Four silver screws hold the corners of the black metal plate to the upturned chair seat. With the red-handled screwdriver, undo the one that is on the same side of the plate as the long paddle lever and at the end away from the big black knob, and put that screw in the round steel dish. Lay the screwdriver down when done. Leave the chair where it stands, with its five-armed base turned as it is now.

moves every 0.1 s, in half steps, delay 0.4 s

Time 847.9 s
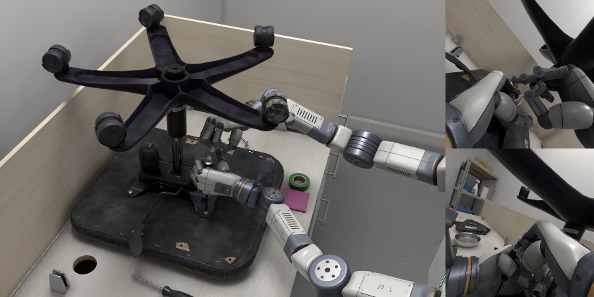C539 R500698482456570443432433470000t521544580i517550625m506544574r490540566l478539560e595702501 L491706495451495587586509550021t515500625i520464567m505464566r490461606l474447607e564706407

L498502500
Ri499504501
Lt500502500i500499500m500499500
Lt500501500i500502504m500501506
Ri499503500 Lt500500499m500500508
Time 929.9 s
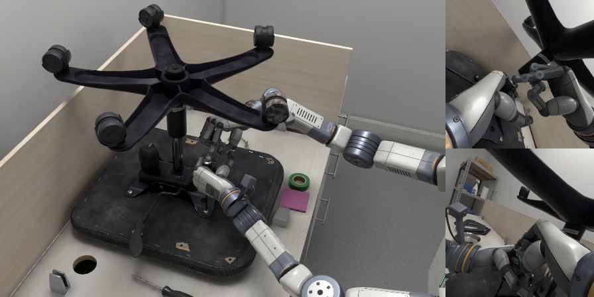C539 R500698482456570443432433470000t521544580i517551626m506544574r490540566l478539560e595702501 L500706497505495600599509495024t515500625i522460565m506461565r490461606l474448607e557708392

L472502497500438500500
L472502495498434500500t500502500i501498498m500499499e538490581
L479504493498446500500t501500500i502498497m500498498e541486578
L483502494500456500500
L489502495500470500500
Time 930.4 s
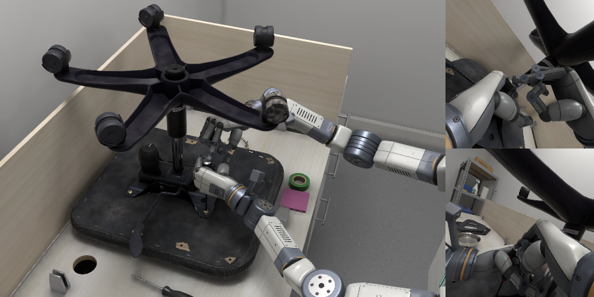C539 R500698482456570443432433470000t521544580i517550625m506544574r490540566l478539560e595702501 L496705497482494598598509519025t514500625i520459565m505461565r490461606l474448607e558707395

Ri499502500 L497502497500486500500t500503500i500498497
Ri499503500 Lt499503500i499498497m499497498
hold
Lt500497500i500500501m500501501
Ri499504500 Li501502503m501500506
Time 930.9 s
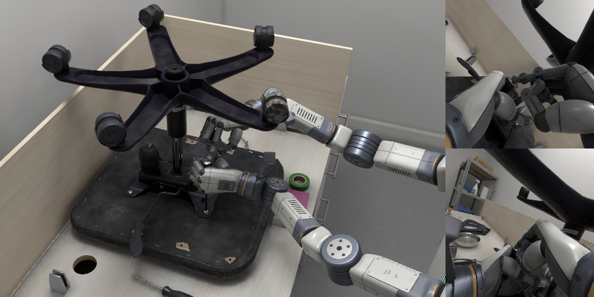C539 R500698482456570443432433470000t521544580i517549625m506544574r490540566l478539560e595702501 L489706495439495579579509561025t515500625i522459564m506461564r490461606l474448607e570703416

Li501502503m501500507
Lt500504499i501502503m501499507
Ri499504501 Lt500504499i500502503m500499506
Lt500501500i500502503m500501504
Ri499505501 Li499502503m500504501
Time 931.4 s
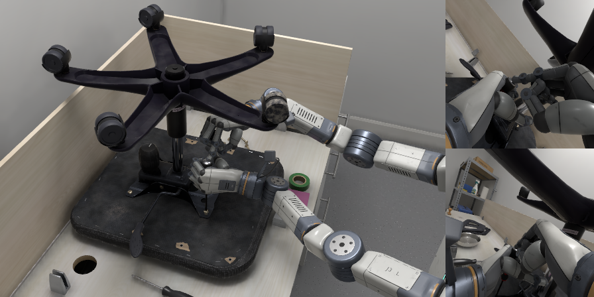C539 R500698482456570443432433470000t521544580i517549625m506544574r490540566l478539560e595702501 L489706494438495579578509562023t515500625i521461567m506462568r490461606l474448607e570703416

Lt500501500i498502502
Lt500501500i497502502m500503498
Ri499505501 Lt500499500i497502502
Lt500497500i498503501
Li501503502
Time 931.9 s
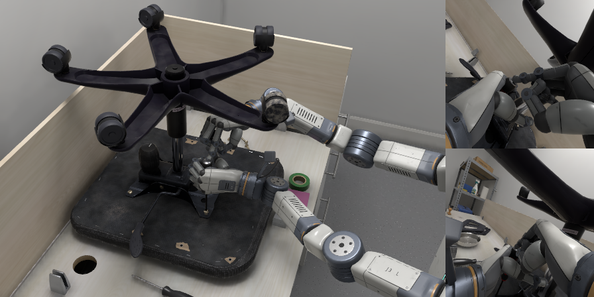C539 R500698482456570443432433470000t521544580i517550625m506544574r490540566l478539560e595702501 L489706494439495579578509561022t515502625i521465572m506464575r490461606l474448607e570703416

Lt500501500i502502501
Lt500501500i503499500
L503500503500510500500t500499500i503497499
L509498506500526500500
L513498505502540500500i501497499
L523496508501558502500i499498499
L527498507500568502500i498499498
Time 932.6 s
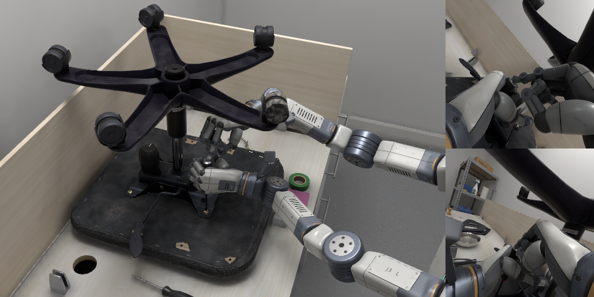C539 R500698482456570443432433470000t521544580i517550625m506544574r490540566l478539560e595702501 L489706495439495579579509561020t515501625i521467574m506465573r490461606l474448607e570703416

Ri499503500 L522502501500556500500i497501499
L516502502500538500500i497504499
L514502503500528500500i497504499
L512500501500526500500i499504499e495498486
Ri499505501 L508502500498518500500t500501500i501503500
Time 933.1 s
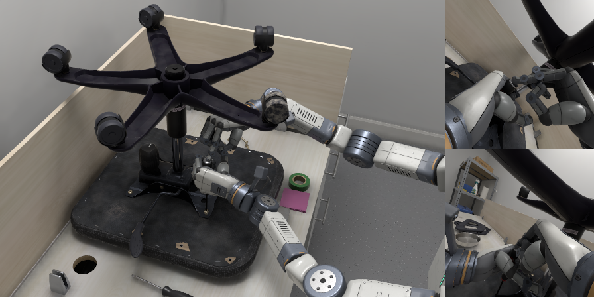C539 R500698482456570443432433470000t521544580i517550625m506544574r490540566l478539560e595702501 L497705497485494599598509515019t515499625i520464572m506465573r490461606l474448607e557707394

L502502500498508500500i503501502
Lt500500499i503498503
Lt500499500i503495502
Ri499505501 L500500500500500500500i502495502
Li499496500m499498496
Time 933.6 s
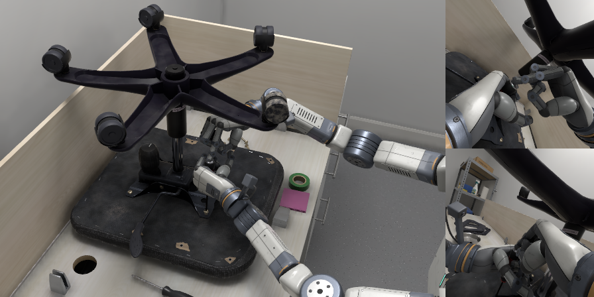C539 R500698482456570443432433470000t521544580i517549625m506544574r490540566l478539560e595702501 L500705497505495600599509496018t515500625i520469573m506466573r490461606l474448607e556707391

Li498498496m499499495
Li498500495
Li499500495m500499496
Li498500494m500499495
Li498500494m501499495
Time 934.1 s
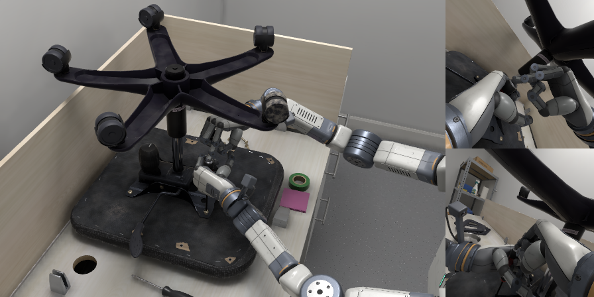C539 R500698482456570443432433470000t521544580i517551625m506544574r490540566l478539560e595702501 L500705497505495600599509495021t515499625i521463574m505464570r490461606l474448607e556707391

Lt500501500i498500494m501498496
Li499499495
Lt500502499i501499496m500497498
Ri499503500 Lt500501500i502498498m500496500
hold
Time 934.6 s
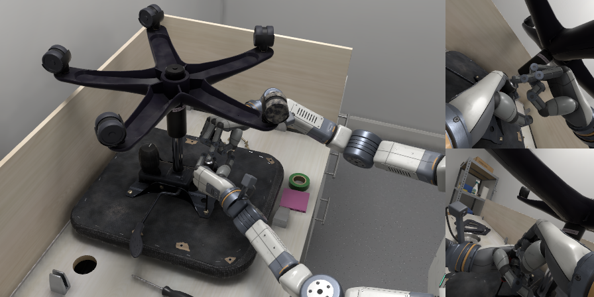C539 R500698482456570443432433470000t521544580i517551625m506544574r490540566l478539560e595702501 L500705497505495600599509495020t515499625i519463568m506465567r490461606l474448607e556707391

Ri500501500
hold
hold
L494500499502490500500
Ri499502500 L490500500502478500500
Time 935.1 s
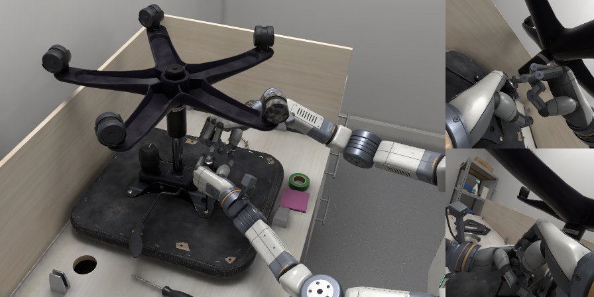C539 R500698482456570443432433470000t521544580i517551625m506544574r490540566l478539560e595702501 L500705497505495600599509495023t515501625i520463567m506462568r490461606l474448607e556707391

L487502501500472500500
L485502501498466500500
L478502499500446500500
L472502495500434498500
L477504494500440498500
L481504493500450498500
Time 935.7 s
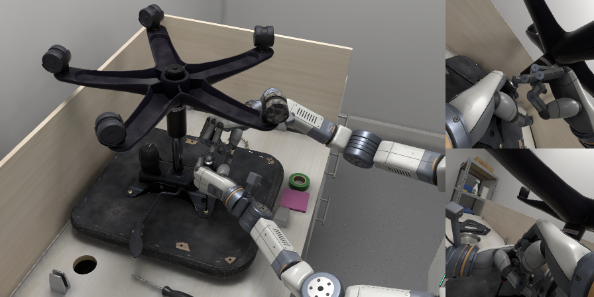C539 R500698482456570443432433470000t521544580i517551625m506544574r490540566l478539560e595702501 L498705497489494599599510511023t515501625i520463567m506462568r490461606l474448607e557706394

L485504494500462500500
L493502496500480500500
L498502500
hold
hold
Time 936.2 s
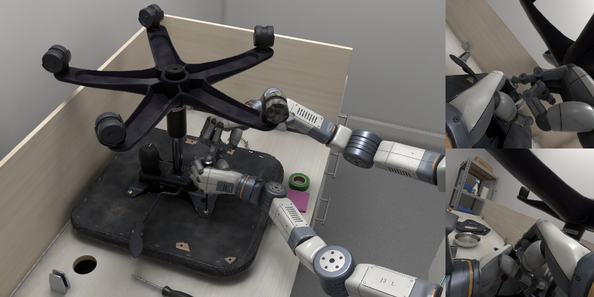C539 R500698482456570443432433470000t521544580i517550625m506544574r490540566l478539560e595702501 L490705495446495584583509555023t515501625i520463567m506462568r490461606l474448607e566705410

Lt500501500i500502503m500501505
Lt500499500m500500506
Ri499503500 Li500501504m500499507
Li500501504m500501505
Lt500502499i500501503m500502501
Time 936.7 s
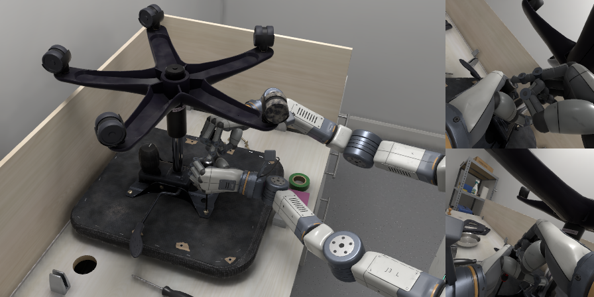C539 R500698482456570443432433470000t521544580i517550625m506544574r490540566l478539560e595702501 L489706494438496579578509562023t515501625i520463567m506462568r490461606l474448607e570704416

Lt500502500i500501503
Ri499504500 Lt499500500
Lt500498500i499500501m500501499
Lt500498500
hold
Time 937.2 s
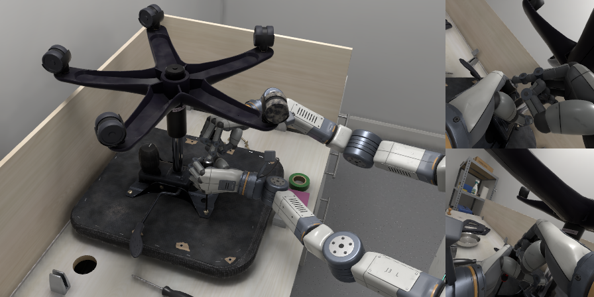C539 R500698482456570443432433470000t521544580i517550625m506544574r490540566l478539560e595702501 L489706494439495579578509562021t515501624i520466573m506464576r490461606l474448607e570704416

Lt500501500
hold
Ri499504501 L500500500500502500500t500500499
L505500503500518500500t500499500
L511500507502534500500
Ri499504500 L519500507502550500500e448510417
L527498509500566502500t500501500e450500410
L526500504500562500500t500501500i501500500e466500428
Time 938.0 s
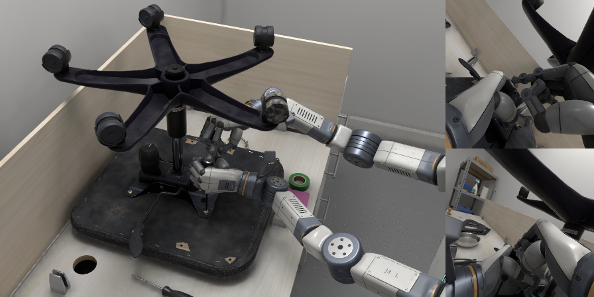C539 R500698482456570443432433470000t521544580i517550625m506544574r490540566l478539560e595702501 L490706495441495580580509560020t515500624i519466574m506465574r490461606l474448607e570704415

L518500500500544500500e484500457
L514500501500532500500i501500499e494502474
L510500500500528500500t500499500e496502485
L509502498500524500500t500501500e497502489
Ri499503500 L506502499498514500500t500501500i499501500
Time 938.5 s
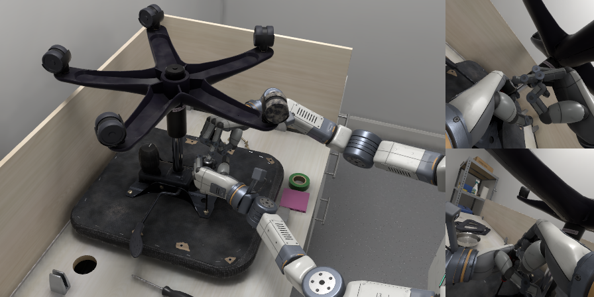C539 R500698482456570443432433470000t521544580i517551625m506544574r490540566l478539560e595702501 L497705497485494599598509515020t515500624i520466574m506465574r490461606l474448607e558706395

Lt500499500i498501500
Lt500499500i498501501
Li498500501
Lt500501500i500498497m500499495
Lm500500494
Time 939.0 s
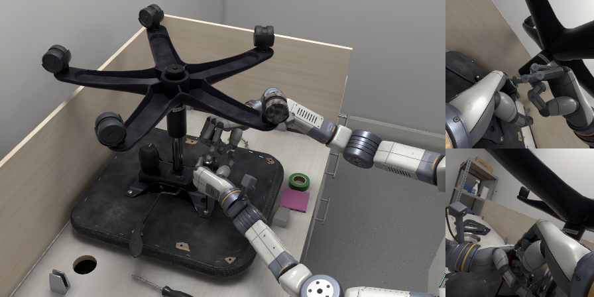C539 R500698482456570443432433470000t521544580i517551625m506544574r490540566l478539560e595702501 L500706497505495600599509495020t515501625i520466574m506465574r490461606l474448607e556707391

Lt500499500i501499498m500499495
Lt500499500m500498496
hold
Lt500501500m499498497
L498502500t500501500m499498497
Ri499502500 Lt500500499m499498497
Lt500499500m499498497
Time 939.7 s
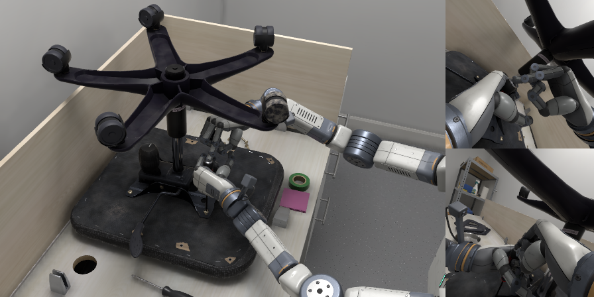C539 R500698482456570443432433470000t521544580i517550625m506544574r490540566l478539560e595702501 L500706497505495600599509495020t515499625i519465572m506463567r490461606l474448607e556707391

Lm500498497
Lt500501500m500497497
Lm501497498
Lt500501500
L499500498502498500500m501496499
Ri500501500 L494498499502490500500t500499500m501496500
L492500500502480500500m500496500e506508508
L489500502500474500500t500501500e507506514
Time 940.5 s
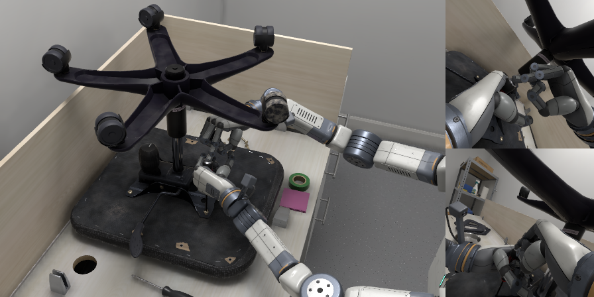C539 R500698482456570443432433470000t521544580i517551625m506544574r490540566l478539560e595702501 L500706497505495600600509495022t515500624i519465572m506462565r490461606l474448607e556707391

L485500501500464500500
L478502499500444502500
L472502495500434500500
L477502494500442500500
L481504493500452500500
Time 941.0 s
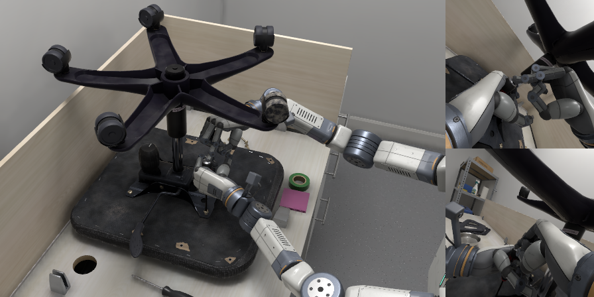C539 R500698482456570443432433470000t521544580i517551625m506544574r490540566l478539560e595702501 L498706497492495600599509509022t515500624i519465572m506461566r490461606l474448607e557707393

L487502495500466500500
Ri499502500 L495502497500482500500
hold
Ri499503500 L498502500
hold
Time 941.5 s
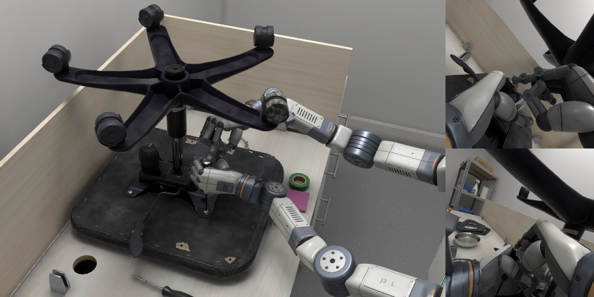C539 R500698482456570443432433470000t521544580i517550625m506544574r490540566l478539560e595702501 L490706495442495581581509558024t515502624i519465572m506460566r490461606l474448607e569705414

Ri499503500
Ri499503500 Li501502503m500501505
Ri499504500 Lt500498500m500500507
Li502502503m500499507
Li501501502m500499507
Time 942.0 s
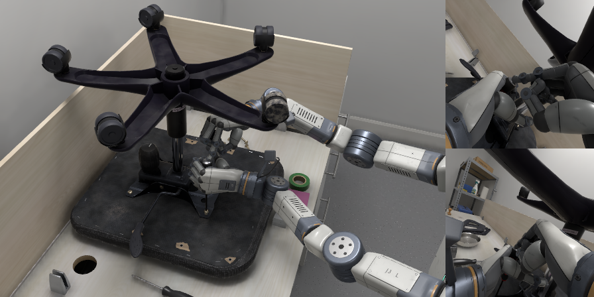C539 R500698482456570443432433470000t521544580i517550625m506544574r490540566l478539560e595702501 L489706494438496579578509562024t515502624i519465572m506460566r490461606l474448607e570704416

Lt500502500i500500501m500502504
Lt500501500i499499499m500503501
Lt500499500i498498497m500503497
Lt500499500i498498497
Ri499504501 Li498498497
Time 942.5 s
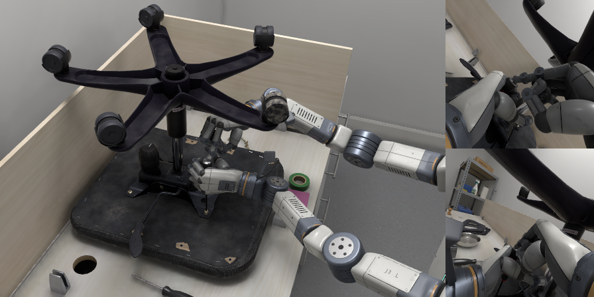C539 R500698482456570443432433470000t521544580i517550625m506544574r490540566l478539560e595702501 L489706494438495579578509562020t515500625i521467576m506461575r490461606l474448607e570704416

hold
Ri499506501 Lt500501500i500500499
Ri499505501 Li502502502
Lt500499500i502503502
L503500503500508500500t500499500i502503502
L509498504500524500500i502502502
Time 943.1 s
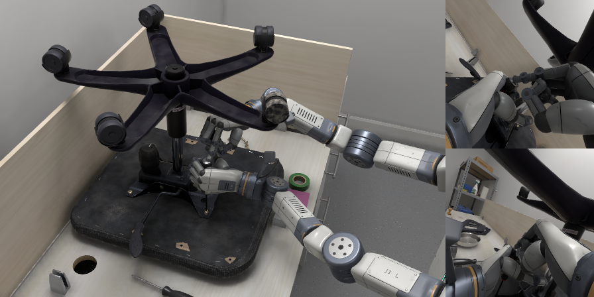C539 R500698482456570443432433470000t521544580i517551625m506544574r490540566l478539560e595702501 L489706494439495579578509561021t515500625i518464572m506464573r490461606l474448607e570704416

Ri499504500 L513498505500538500500t500502500i501501501e452514427
R499502498 L521498507500556500500t500501500e450506412
L529498509501568502500t500500499i498498498e457500413
L524500504500558500500t500499500i498497498e472500438
L516502502498538500500i498497499e488502466
Ri499504501 L512500501500528500500i498497499e494504482
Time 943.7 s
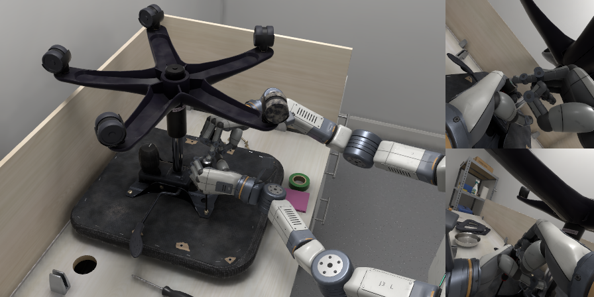C539 R500698482456570443432433470000t521544580i517551625m506544574r490540566l478539560e595702501 L493705496463495593592509538020t515501625i521468576m506464573r490461606l474448607e561707402

L511500498500526500500i499499499e497504487
L508502500500520500500i499501499e499504494
Ri499503500 Li501504500
Ri499502500 Li502505500
hold
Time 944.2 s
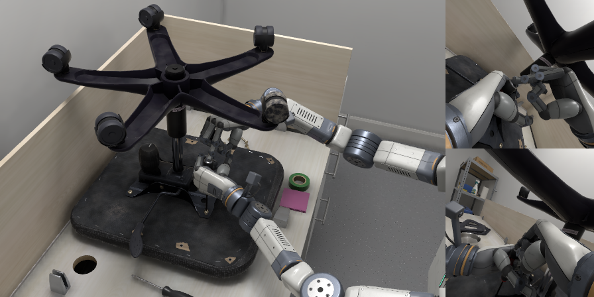C539 R500698482456570443432433470000t521544580i517551625m506544574r490540566l478539560e595702501 L499705497500495600600509500021t515500625i518463573m506464573r490461606l474448607e557708392

L500500500500500500500i503503500
Lt500502500i502500500
L498502500t500501499i500497498m499500494
Lt500499500i498497499
Ri499505501 Lm499499494
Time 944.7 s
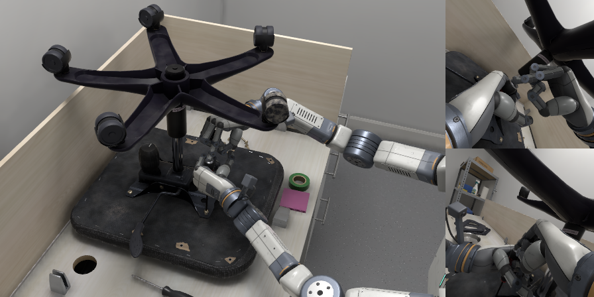C539 R500698482456570443432433470000t521544580i517549625m506544574r490540566l478539560e595702501 L500705497505495600599509496018t515500625i521469574m506464573r490461606l474448607e556708391

Lt500499500i499499500m500499494
Li500499499
Li500498499m500499494
hold
Lm500498496
Li499499500m500497498
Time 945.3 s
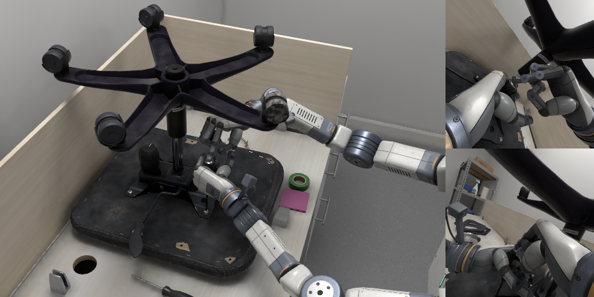C539 R500698482456570443432433470000t521544580i517550625m506544574r490540566l478539560e595702501 L500705497505495600599509496020t515500625i520466573m505464568r490461606l474448607e557708391

Lm500497499
Lm500496499
Ri499503500 Lm499496499
Lt500501500
Li500499499m499498497
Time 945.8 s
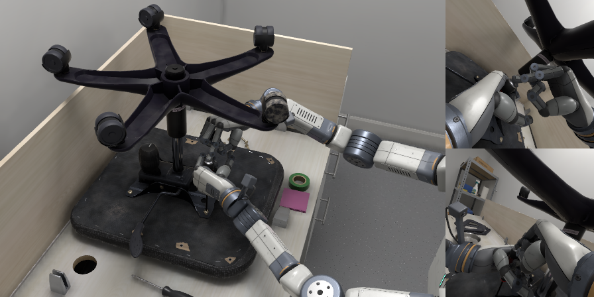C539 R500698482456570443432433470000t521544580i517551625m506544574r490540566l478539560e595702501 L500705497505495600600509496020t515499624i519464572m506464567r490461606l474448607e557708392

Ri499502500 L498500500502496500500t499500500i500498499m500499495
L494500501502486500500t500499500m501500494
L492502500500476500500m501500493
L487502501500472500500t500501500m502500493
L482502500500456500500
